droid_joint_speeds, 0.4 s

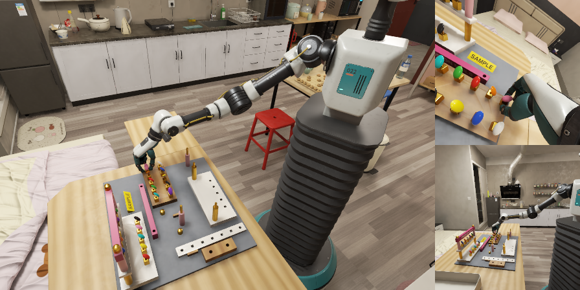R joints 31 38 47 36 -47 7, 521 -604 48, 8 13 -99, 86 -51 0, 8, tips 15 31 125, 15 65 126, 6 43 74, -10 40 66, -22 39 60. Torso joints 452. Base. Camera 1011 55 801, -66 -42 -62, -56 82 5

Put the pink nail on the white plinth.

[0.01, 0.00, -0.02, 0.00, 0.01, -0.01, 1.00, 0.000, 0.013, -0.004, 0.001, -0.012, -0.004, 0.000, 0.000, 0.000, 0.000, 0.000, 0.000, 0.000, 0.000, 0.000, 0.000, 0.000, 0.000, 0.000]
